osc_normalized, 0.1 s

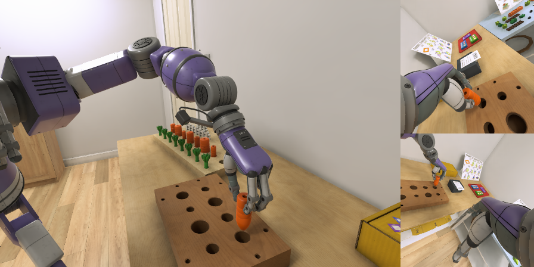R 355 16 282, 0 0 -100, 100 0 0, 96, tips 15 -12 123, 21 106 124, 4 106 125, -13 107 122. L 649 270 131, 0 0 -100, -91 41 0, 22, tips 15 -27 124, 24 -64 125, 6 -65 125, -10 -43 55. Base. Camera 781 -59 391, -53 78 -32, 84 55 -5

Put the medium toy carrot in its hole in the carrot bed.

[0.000, 0.000, 0.000, 0.000, 0.000, 0.000, -1.00, 0.000, 0.000, 0.000, 0.000, 0.000, 0.000, 0.000, 0.000, 0.000, 0.000, 0.000, 0.000, -0.001, -0.005, -0.032, 0.019, -0.024, 0.000, 0.84, 0.000, 0.000, 0.000, 0.000, 0.000, 0.000, 0.000, 0.000, 0.000, 0.000, 0.000, 0.000, 0.000, 0.000, 0.000]
